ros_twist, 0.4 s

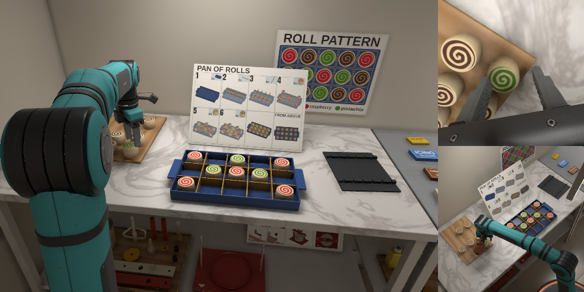R 725 129 76, 0 -1 -100, -74 -67 1, 55. Base. Camera -149 -205 599, 85 4 -52, 6 -100 2

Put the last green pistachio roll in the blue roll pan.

twist: {linear: {x: 0.004, y: 0.020, z: 0.000}, angular: {x: 0.00, y: 0.00, z: 0.00}}
gripper: {position: 0.055}
cmd_vel: {linear: {x: 0.000, y: 0.000}, angular: {z: 0.000}}
